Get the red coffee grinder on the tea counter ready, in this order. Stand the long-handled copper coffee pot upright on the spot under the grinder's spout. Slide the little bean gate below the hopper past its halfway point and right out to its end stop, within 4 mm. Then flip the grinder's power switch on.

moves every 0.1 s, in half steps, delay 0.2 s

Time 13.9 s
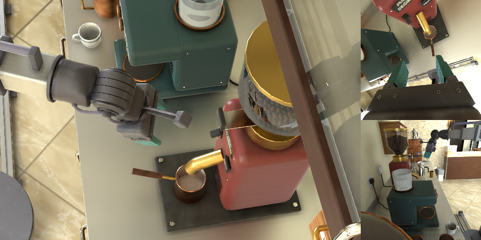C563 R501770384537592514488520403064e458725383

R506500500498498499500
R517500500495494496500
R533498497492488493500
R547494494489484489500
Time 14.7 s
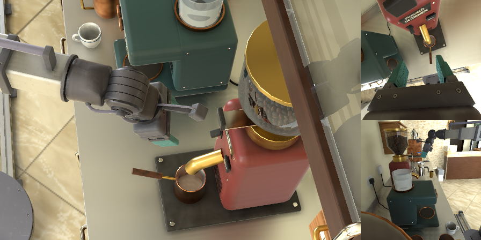C563 R510769384542590511501512401064e465725384

R564494501491486490500
R559494503494492493500
R551496506
R540498507499498497500
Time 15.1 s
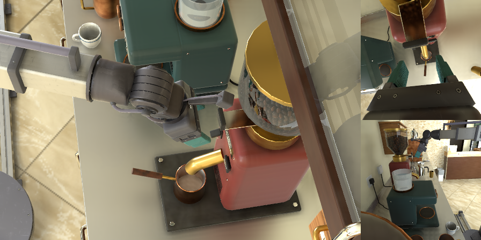C563 R524767383549587509515502401064e476725384

R528498504
R518500503
hold
hold
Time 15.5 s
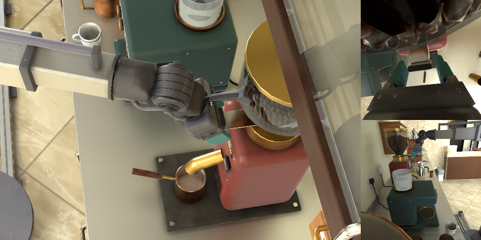C563 R533767385550586509517500402064e484725385

hold
R500500500500500500460
R500500500500500500460
R500500500500500500460
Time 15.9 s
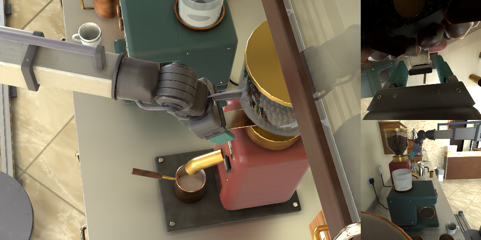C563 R534767385550586509517500402064e485725385

hold
hold
R500500500500500500460
R500500500500500500460
R500500500500500500490
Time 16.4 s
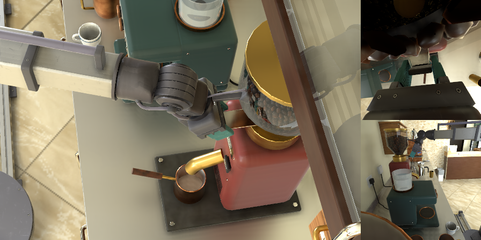C563 R534767385550586509517500402041e485725385

R500500500500500500490
R500500500500500500490
R496500500
R489500500
R480500497
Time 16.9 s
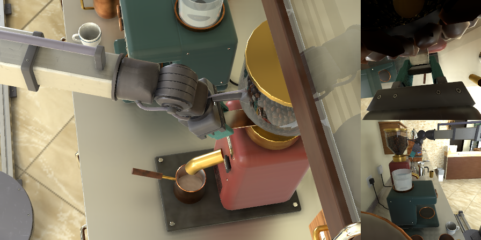C563 R534767385550586509517500401040e485725385

R475500497
R474500496
R475500497
R477500498
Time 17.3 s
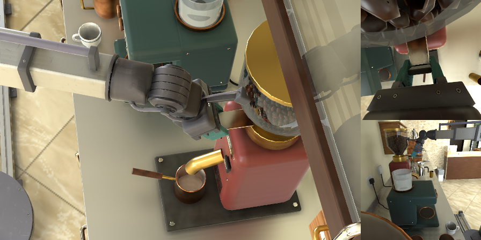C563 R531767384550586509517500402040e482725384

R484500498
R489500500
hold
hold
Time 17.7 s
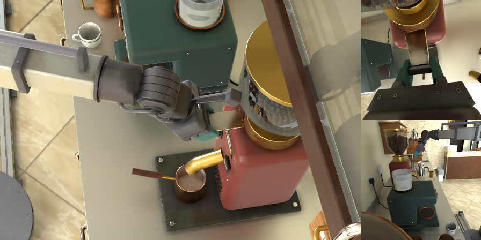C563 R527767383551586509517500402040e477725384

R491500501500502500513
hold
hold
hold
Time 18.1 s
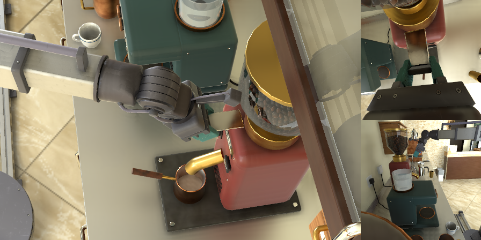C563 R527767383551586509517500402040e477725384

R496498500
R502500501500500500500
R501498498501500498500
R494494498501500496500
